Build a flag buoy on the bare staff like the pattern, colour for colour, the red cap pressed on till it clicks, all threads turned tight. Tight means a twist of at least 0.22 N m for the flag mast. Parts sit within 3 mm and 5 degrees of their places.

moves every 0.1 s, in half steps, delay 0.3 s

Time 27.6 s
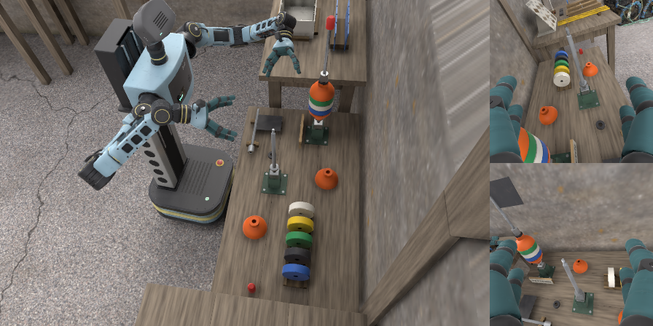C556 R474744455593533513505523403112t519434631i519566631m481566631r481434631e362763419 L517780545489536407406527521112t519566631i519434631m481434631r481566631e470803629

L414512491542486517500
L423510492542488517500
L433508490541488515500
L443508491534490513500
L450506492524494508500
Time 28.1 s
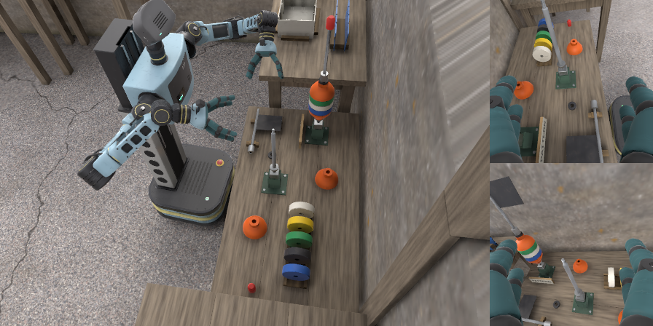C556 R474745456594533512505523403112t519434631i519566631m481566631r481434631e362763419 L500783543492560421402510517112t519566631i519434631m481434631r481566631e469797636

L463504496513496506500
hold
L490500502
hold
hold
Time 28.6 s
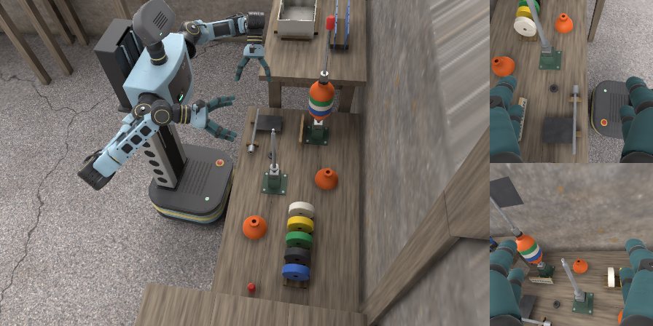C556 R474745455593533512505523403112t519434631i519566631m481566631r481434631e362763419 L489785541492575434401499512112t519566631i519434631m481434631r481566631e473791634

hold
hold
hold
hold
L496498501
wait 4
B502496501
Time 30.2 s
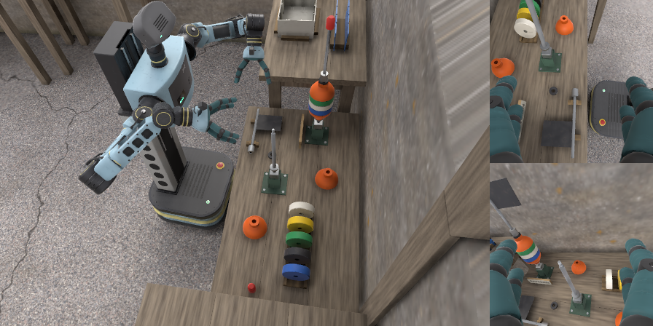C556 R476744450593533514506522403112t519434631i519566631m481566631r481434631e365763413 L490785536492574433401499510112t519566631i519434631m481434631r481566631e473791629

B529444515
B527448514
B524455513
B519464511
B512475507
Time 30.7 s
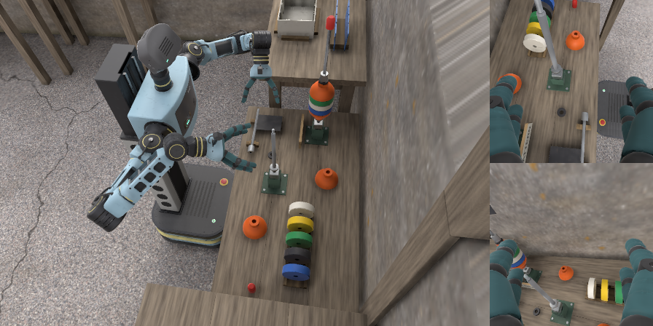C556 R489745423592533519511523403112t519434631i519566631m481566631r481434631e379763382 L498785509496575434400499505112t519566631i519434631m481434631r481566631e476791604

B505488503
hold
hold
hold
hold
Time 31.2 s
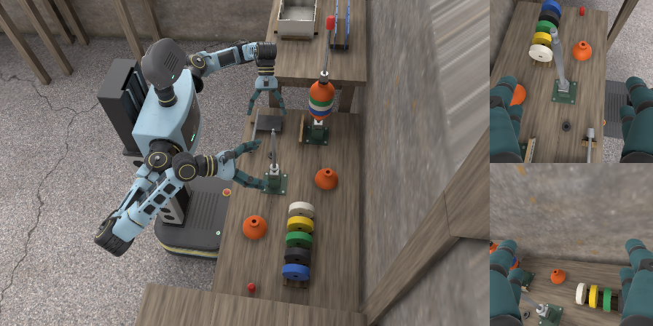C556 R496745410592533522514523404112t519434631i519566631m481566631r481434631e388763364 L502785497498575434400499502112t519566631i519434631m481434631r481566631e478791589

hold
hold
hold
hold
hold
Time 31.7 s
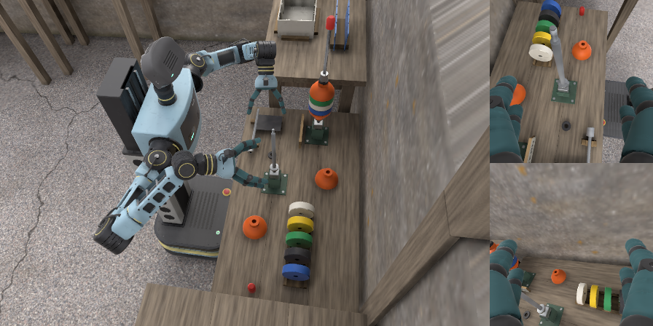C556 R496745411592533521514523404112t519434631i519566631m481566631r481434631e388763364 L502785497498575434400499502112t519566631i519434631m481434631r481566631e478791589

hold
L508514498500498500500
L522532496498494499500
L540554494494486500500
L558572491491476498500
L569586488487466497500
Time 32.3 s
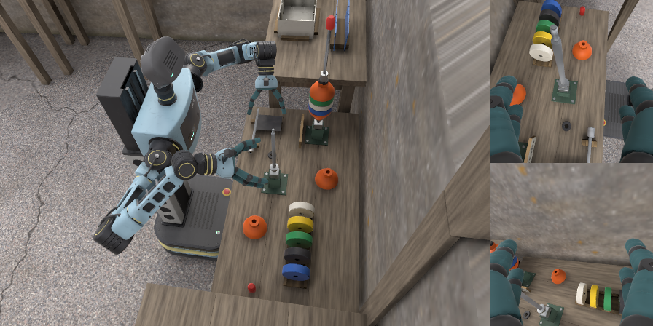C556 R496745411592533521514523404112t519434631i519566631m481566631r481434631e388763364 L503786497498575433400499502112t519566631i519434631m481434631r481566631e478791589

L579598488484460494500
L579606488483458492500
L578612490483458492500
L574616489483460490500
L570620490483460490500
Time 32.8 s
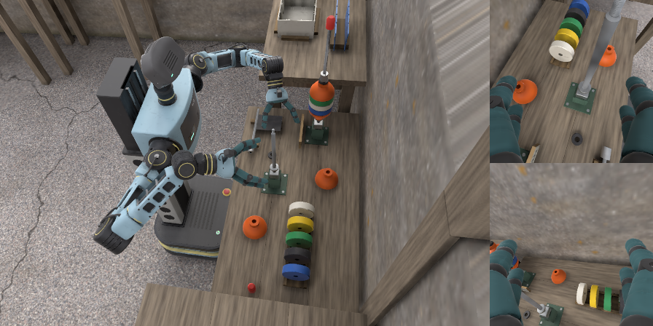C556 R496745411592533521514523404112t519434631i519566631m481566631r481434631e388763364 L517803495513569428402499481112t519566631i519434631m481434631r481566631e472798591

L563622490482462488500
L560624493482462488500
L556628492480464487500
L554630492480464485500
L549630491479462483500
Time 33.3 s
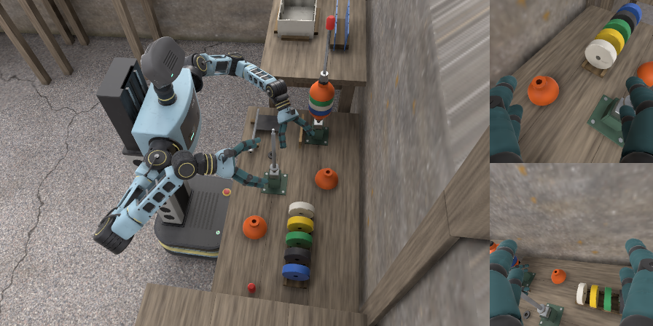C556 R496745411592533521514523404112t519434631i519566631m481566631r481434631e388763364 L534828492538558428411501454112t519566631i519434631m481434631r481566631e464808590

L544628493479462483500
L537618493479462481500
L531604492479466481500e446570402
L524582490484474486500e459552411
L520558491489482490500e478534431
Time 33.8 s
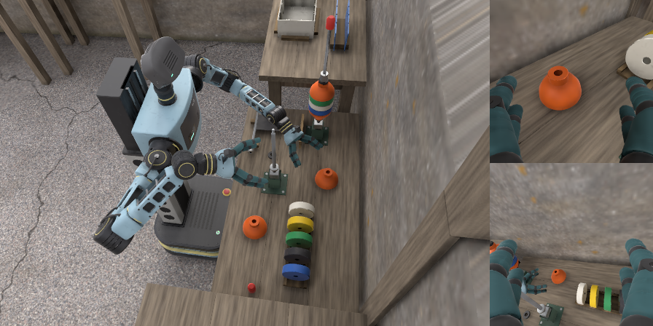C556 R496745411592533521514523404112t519434631i519566631m481566631r481434631e388763364 L546855490562542433426501433112t519566631i519434631m481434631r481566631e456823579

L513532495e492518459
L506514499497494497500e496508478
hold
L500500500
hold
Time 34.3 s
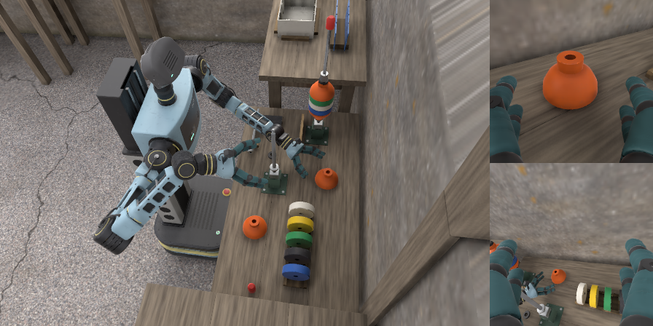C556 R496745411592533521514523404112t519434631i519566631m481566631r481434631e388763364 L551869489574530440437500422112t519566631i519434631m481434631r481566631e449833564

hold
hold
hold
L513504493
L528510480
L547516465
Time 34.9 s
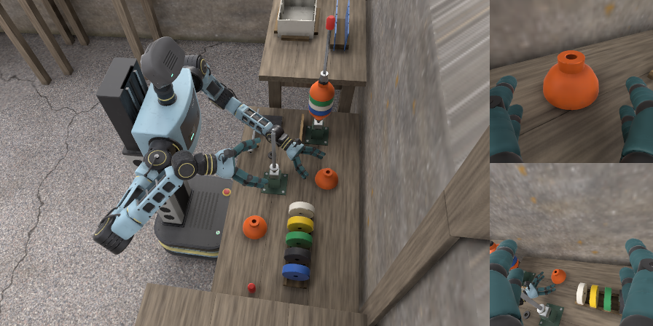C556 R496745411592533521514523404112t519434631i519566631m481566631r481434631e388763364 L551869488575529441438500422112t519566631i519434631m481434631r481566631e449833563

L555520457
L553518458
L545514466
L536512472
L529510478
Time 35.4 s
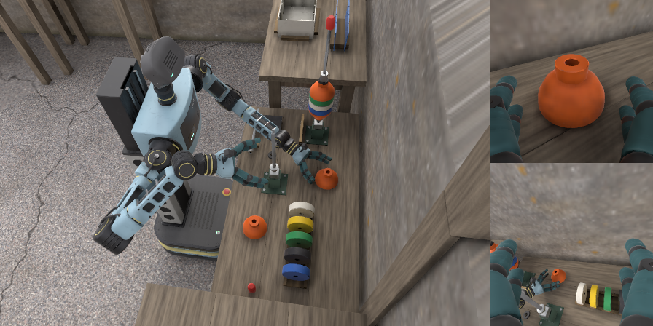C556 R496745411592533521514523404112t519434631i519566631m481566631r481434631e388763364 L559873482575529440438500422112t519566631i519434631m481434631r481566631e458831558

L521506486
hold
hold
Lt500494500i500506500m500506500r500494500
L498498500t500491501i500508502m500508502r500493502
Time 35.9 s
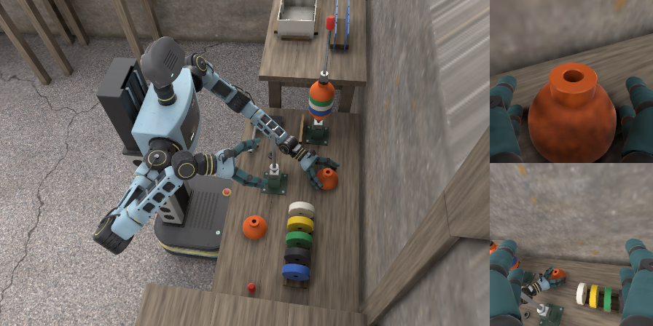C556 R496745411592533521514523404112t519434631i519566631m481566631r481434631e388763364 L566875477575529440438500422112t519566631i519434631m481434631r481566631e469825550

Lt500487504i500521505m500521505r500479505
Lt500496500i500504500m500504500r500496500
Li500500498m500498498r500502498
Lm500494498r500506498
Lt500499499i500499498
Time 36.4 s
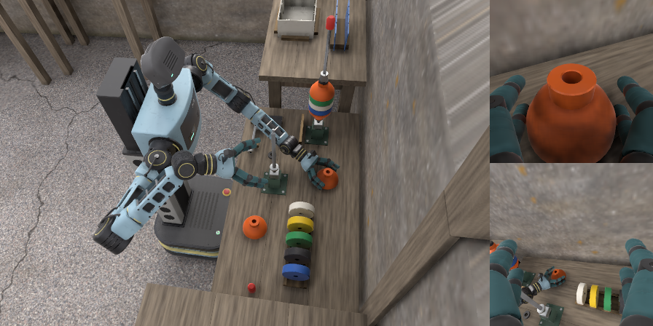C556 R496745411592533521514523404112t519434631i519566631m481566631r481434631e388763364 L567875477575529441438500422093t519556633i519446634m481443633r481557633e470825550

Li500503501m500505501r500495501
Lt500485502i500524502m500527503r500473503
Lt500499500i500502500m500503500r500497500
Lt500498500i500503500m500504501r500497501
Lt500490499i500515499m500523502r500477502
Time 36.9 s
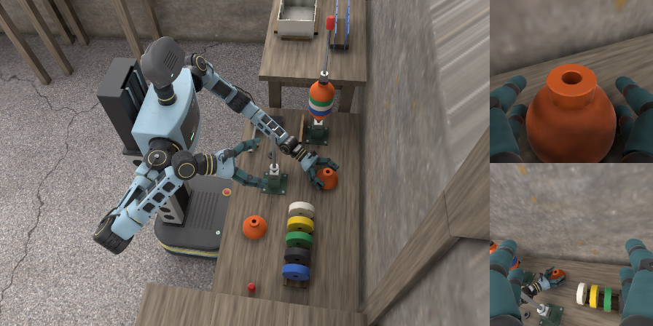C556 R496745411592533521514523404112t519434631i519566631m481566631r481434631e388763364 L567875477575529441438500422093t519554632i519445632m481441632r481559632e470825550

L499494502t500476499i500535497m500541500r500459500
L498476500t500480499i500530497m500537500r500463500
L498452500t500515499i500480498m500502498r500499498
L498434500t500524499i500470497r500498498
L499428502t500524498i500466496m500502498r500497498
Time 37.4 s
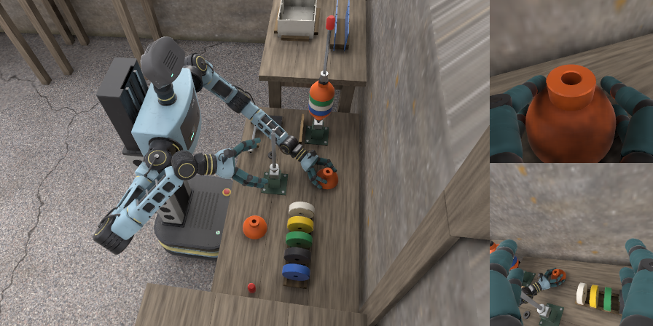C556 R496745411592533521514523404112t519434631i519566631m481566631r481434631e388763364 L567875477575529441438500422047t519534632i519471633m481445633r481555633e470825550

L499448504t500508499i500486498m500504499r500496499
Lt500501500i500498500m500505500
Lt500498500i500504500r500495500
Li500504501m500506501r500495501
Lt500499500r500494501
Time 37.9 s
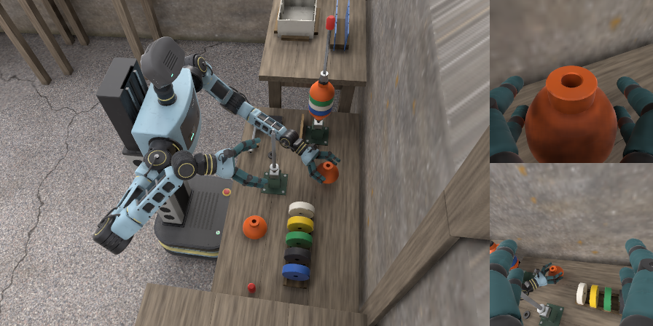C556 R496745411592533521514523404112t519434631i519566631m481566631r481434631e388763364 L566863477575529441438500422099t519556631i519441630m481443630r481556630e463829551

L498498500m500506501
R497492503e502494500 L498492500m500507502r500494502e502492501
R499480502e502482500 L498480500r500493502e502480501
R499464502e502466500 L499464502m500508502r500493503e502464501
R499450502e504454499 L499450502m500508502r500492502e500454500
R497438503e510448498 L499436502m500509502r500492502e498450499
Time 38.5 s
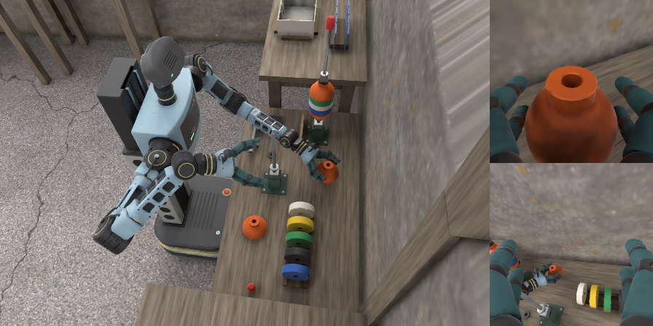C556 R496744411592533521514523404112t519434631i519566631m481566631r481434631e388763364 L566862477575529441438500422092t519554631i519446631m481444630r481556630e463829551

R497436503e510448498 L498436500e498448499
R499436502e510448498 L498436500r500491502e500448498
R499442502e504446499 L500442502m500510502e502446500
R499446502e502446500 L499444502r500490502e502446500
R497448503e498446500 L499446502m500511502e502446500
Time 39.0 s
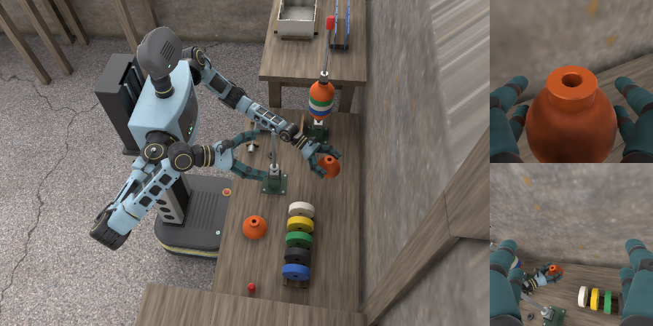C556 R496733411592533521514523404112t519434631i519566631m481566631r481434631e389754364 L566851477575529441438500422092t519554631i519446631m481444631r481556631e463820551

R497448503e500448500 L499448502e502446500
R497444503e502448500 L499446502r500489502e502446500
R499444502e504446499 L498444500m500512502e502446500
R499446502e502446500 L498446500e502446500
R499446502e500446500 L498446500m500513502r500488502e502446500
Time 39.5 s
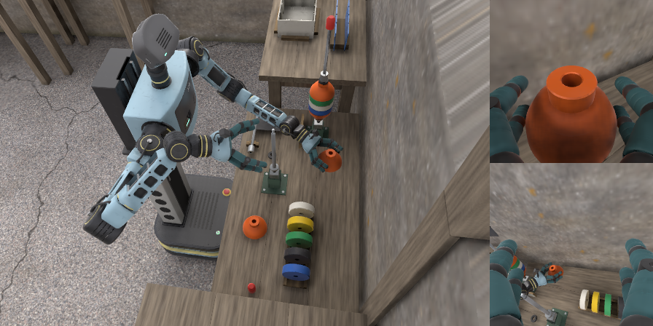C556 R496721411592533521514523404112t519434631i519566631m481566631r481434631e389742364 L567839477575529441438500422092t519554631i519446631m481444631r481556631e463809551

R497448503e498446500 L499448502e502446500
R497454503e492446502 L499454502m500513502e504444499
R497468503e489454505 L499466502r500487502e506452500
R499482502 Lm500514502
hold
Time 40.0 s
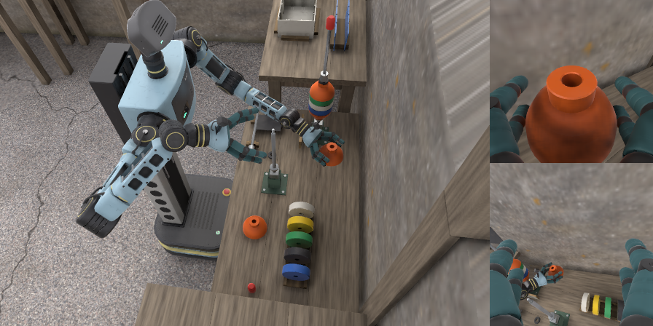C556 R496710411592533521514523404112t519434631i519566631m481566631r481434631e389731363 L567828477575529441438500422092t519554631i519446631m481444631r481556631e463797551

Lr500486501
Lm500515501
hold
Lr500486501
L499496502498500500500m500516502r500485502
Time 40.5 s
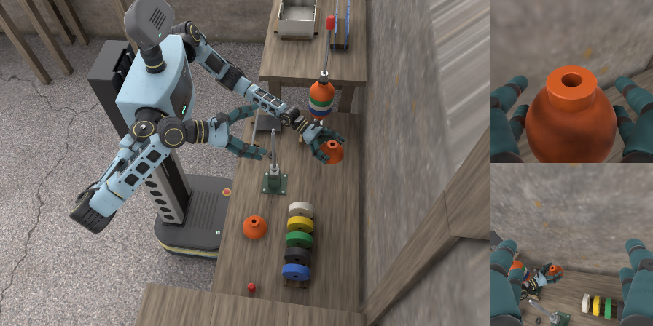C556 R496707411592533521514523404112t519434631i519566631m481566631r481434631e388725364 L567825477575529441438500422092t519554631i519446631m481444631r481555631e463791551

L497484503494500501500
L497472503486498503500m500517502
L493458504475496508500
L490452502466496511500r500484502
L490448502458494513500m500518502
L490450502456496513500
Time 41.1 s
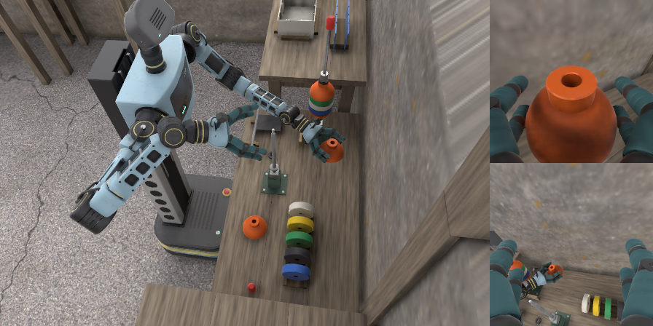C556 R496707411592533521514523404112t519434631i519566631m481566631r481434631e388725364 L566822477575527440438496421092t519554631i519446631m481444631r481555631e463791552

L490454502454496514500r500483502
L488454503454496516500
L486454502454498516500m500519502
L484454502454498516500
L484452502454500516500r500482502
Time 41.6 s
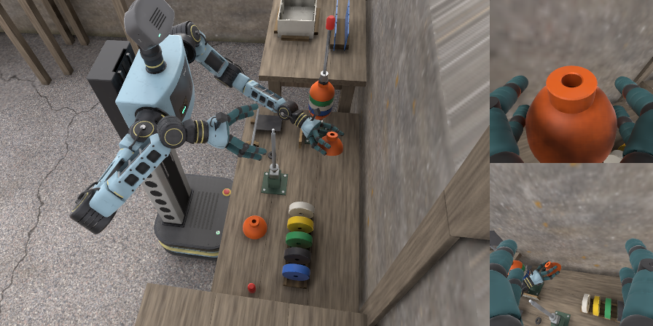C556 R496707411592533521514523404112t519434631i519566631m481566631r481434631e388725364 L565812477575516436443466425092t519554631i519446631m481444631r481555631e462791556

L484450502455500518500
L482450503455502520500m500520502
L480448501455502520500r500481502
L478448502455504520500
L478448502455504520500
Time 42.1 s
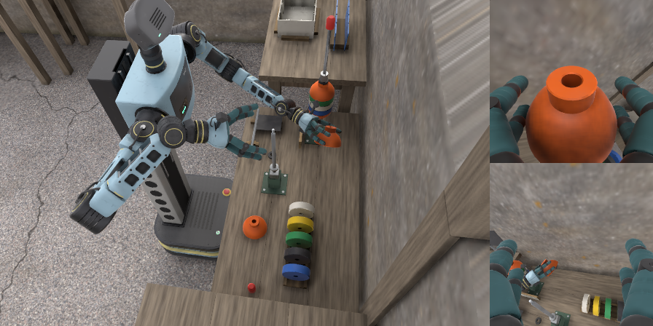C556 R496707411592533521514523404112t519434631i519566631m481566631r481434631e388725364 L562802477574503433450436442092t519554631i519446631m481445631r481555631e463790562

L478448502455504520500m500521502
L475448500455506520500
L473448501457506519500r500480503
L471448501458508521500m500522502
L469452500458508521500
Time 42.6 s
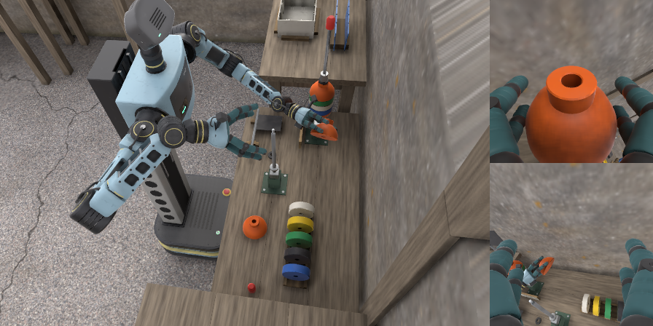C556 R496707411592533521514523404112t519434631i519566631m481566631r481434631e388725364 L558791477573492432461414468092t519554631i519446631m481444631r481555631e463787568

L469452500458508523500r500480502
L467454498458508523500m500523502
L467454500458510523500r500479501
L465456499458510523500
L465458499458512523500m500524501
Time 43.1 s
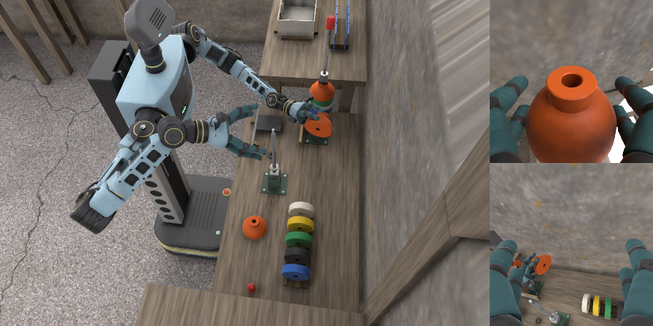C556 R496707411592533521514523404112t519434631i519566631m481566631r481434631e388725364 L552780477572482433475403499092t519554631i519446631m481444631r481555631e462787571

L463460499458512523500
L461462500461512524500
L460464498461512524500m500525501r500479501
L458468498461514526500
L458470498461514526500m500525501
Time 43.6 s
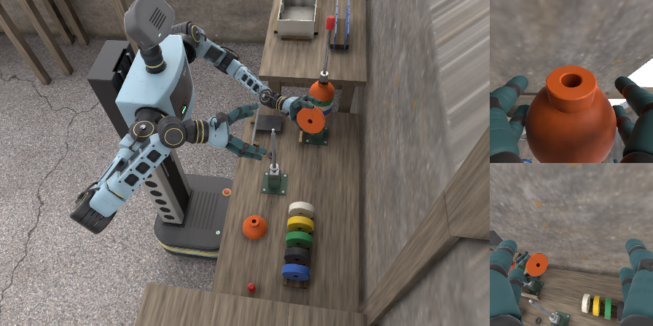C556 R496707411592533521514523404112t519434631i519566631m481566631r481434631e388725364 L544771476570474434494405531092t519554631i519446631m481444631r481555631e459787573

L458474498463514526500
L458476498463514526500m500526501r500478501
L456480499463516526500
L456482499464516528500
L456486497464516528500
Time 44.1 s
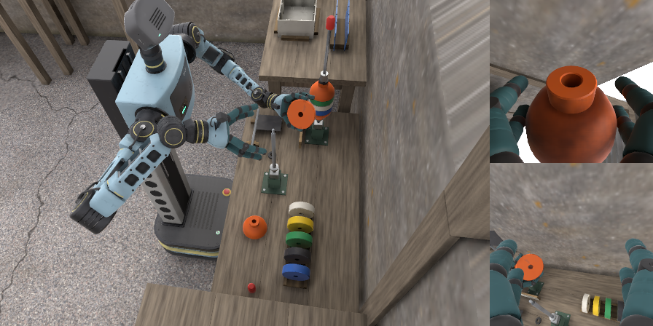C556 R496707411592533521514523404112t519434631i519566631m481566631r481434631e388725364 L536765476570470435516418555092t519554631i519446631m481445631r481555631e454789574

L456488497464516530500m500527501
L456492497464516530500r500477501
L458496498466516529500e477504506
L458498498466518529500
L458500498467518531500m500528500
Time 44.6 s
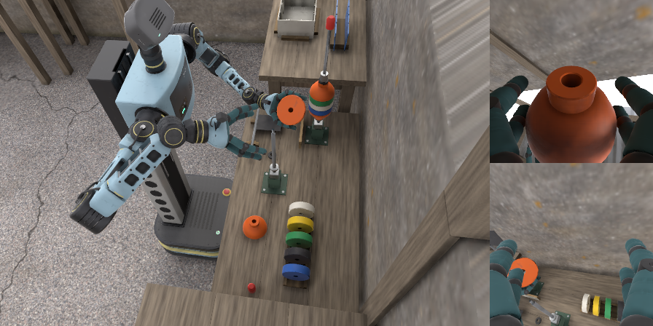C556 R496707411592533521514523404112t519434631i519566631m481566631r481434631e388725364 L527762475569467435539442571092t519554631i519446631m481445631r481555631e448791574

L458504498469518531500
L460506498469516533500
L460512496469516533500r500476501
L458518496471514532500m500528500
L458524496474514529500r500475501
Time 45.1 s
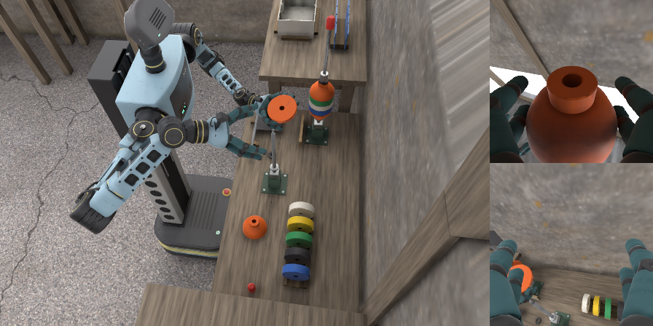C556 R496707411592533521514523404112t519434631i519566631m481566631r481434631e388725364 L518763474568467435559472576092t519554631i519446631m481445631r481556631e443792575

L467534498483510521500
L477538500r500474502
L488530501m500528501
Lr500473502
hold
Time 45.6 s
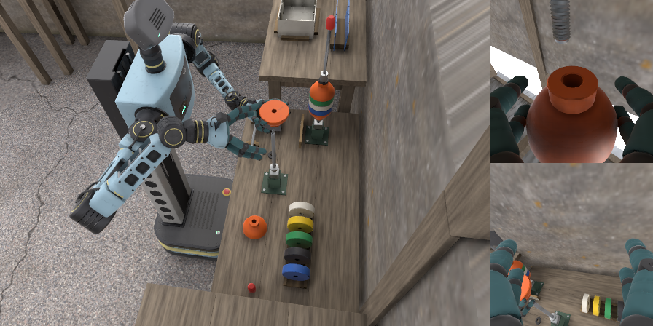C556 R496707411592533521514523404112t519434631i519566631m481566631r481434631e388725364 L510768473569469434569500573092t519554631i519446631m481446631r481556630e436793576

hold
L499500502r500472501
L498512500
L498526500
L498538500500500498500r500472501
L498544500m500529501
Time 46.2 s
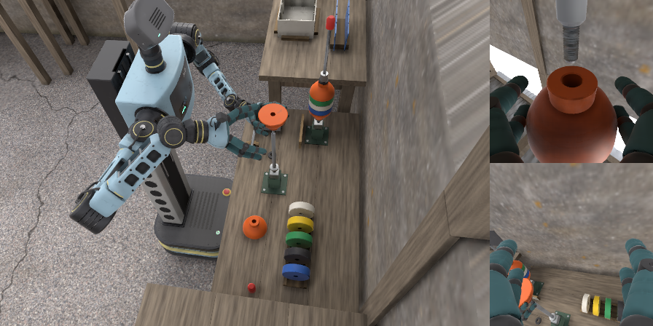C556 R496707411592533521514523404112t519434631i519566631m481566631r481434631e388725364 L509771473569469434569500572092t519554631i519446631m481445631r481555631e436792577

L498548500r500471501
L498546500
L498548500
L499548502
L499560502m500530501r500470501
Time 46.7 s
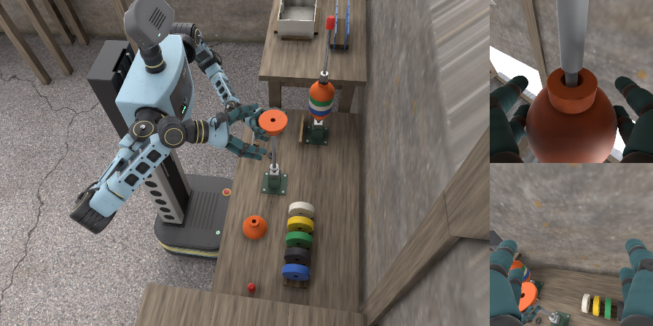C556 R496707411592533521514523404112t519434631i519566631m481566631r481434631e388725364 L509780472569468434569500572092t519554631i519446631m481445631r481555631e439791578

L499578502
L498600500m500530500
L498620500
L498630500m500531500
L499634502
